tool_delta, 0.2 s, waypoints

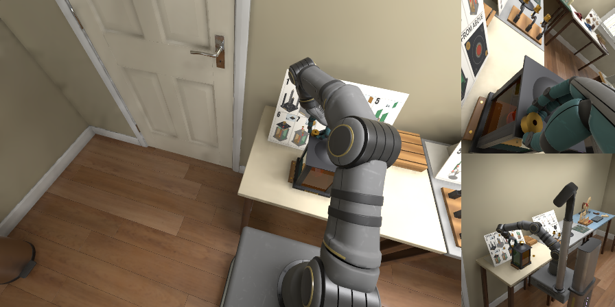R 288 552 458, 0 100 1, 73 1 -69, 19, tips 8 24 104, 20 55 105, 5 55 105. Base. Head 16 56. Camera 747, 0 83 56, 100 0 0

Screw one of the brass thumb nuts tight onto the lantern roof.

R500500498499500525505t500497500i500502500m500503500 B500501500 E500500
